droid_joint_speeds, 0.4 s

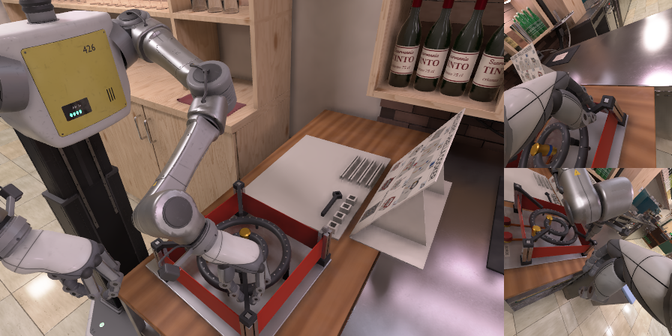R joints 41 97 -63 141 50 -37 44, 487 -322 221, 0 0 -100, 85 53 0, 32, tips 15 27 134, 26 76 135, 7 75 135, -11 43 71. L joints 84 0 -93 66 52 -87 128, 689 -163 132, 8 -5 -100, -82 -58 -4, 5, tips 17 -38 134, 26 -60 135, 7 -60 135, -11 -47 60. Torso joints 865. Base. Camera 895 -445 676, -43 69 -58, 86 50 -5

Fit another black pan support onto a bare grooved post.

[0.00, 0.00, 0.00, 0.00, 0.00, 0.00, 0.00, 0.68, 0.000, 0.000, 0.000, 0.000, 0.000, 0.000, 0.000, 0.000, 0.000, 0.000, 0.000, 0.000, 0.00, 0.00, 0.00, 0.00, 0.00, 0.00, 0.00, 0.96, 0.010, 0.036, 0.013, 0.005, -0.017, 0.006, 0.001, -0.017, 0.009, 0.000, 0.000, 0.000, 0.000, 0.000, 0.000, 0.000]
